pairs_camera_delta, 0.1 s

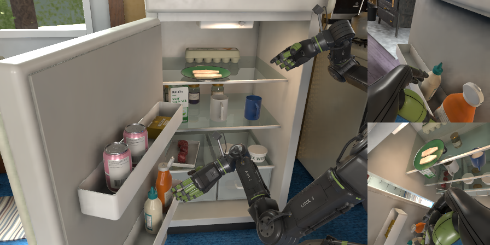R 314 -213 1043, -88 46 -15, -16 0 99, 0, tips 21 44 80, 17 48 125, 6 43 74, -10 41 66, -23 39 60. L -4 211 1065, -71 36 60, 47 -39 79, 96, tips 15 12 123, 21 -106 124, 4 -106 125, -13 -107 122, -28 -104 102. Camera 1237, 0 -90 -43

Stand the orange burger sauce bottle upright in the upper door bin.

R: position x=+0 y=+0 z=+0 rotation rx=+0.0 ry=-0.1 rz=+0.0 thumb thumb_x=+1 thumb_y=-1 thumb_z=+0 index index_x=+0 index_y=+1 index_z=+0 middle middle_x=+0 middle_y=+0 middle_z=+0 ring ring_x=+0 ring_y=+0 ring_z=+1 little little_x=+0 little_y=+0 little_z=+0 | L: position x=-3 y=+15 z=+30 rotation rx=-1.3 ry=-4.3 rz=-0.7 thumb thumb_x=+0 thumb_y=+0 thumb_z=+0 index index_x=+0 index_y=+0 index_z=+0 middle middle_x=+0 middle_y=+0 middle_z=+0
